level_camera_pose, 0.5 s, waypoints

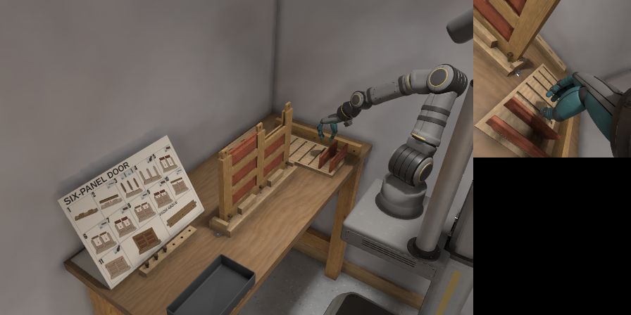R 352 843 1380, -1 100 0, -81 -1 58, 22, tips 12 22 104, 18 57 106, 3 57 105. Base. Camera 979, 0 56 83, 100 0 0
R588711595499600500419499558022t500500500i500500500m500500500 B500500500

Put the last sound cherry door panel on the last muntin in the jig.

R594720600500600500419499559023i500501499 B500501500
